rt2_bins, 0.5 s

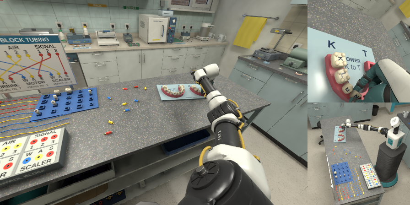R 324 -849 925, -8 -3 -100, 34 -94 0, 4, tips 16 32 124, 17 56 125, 7 45 63, -10 43 56, -22 42 50. Base. Head -46 35. Camera 97 -69 1385, 51 -58 -63, -71 -70 6

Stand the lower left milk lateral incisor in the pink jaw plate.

0 130 128 140 128 128 128 221 126 110 132 126 146 132 128 128 128 128 128 128 128 128 128 128 128 128 128 128
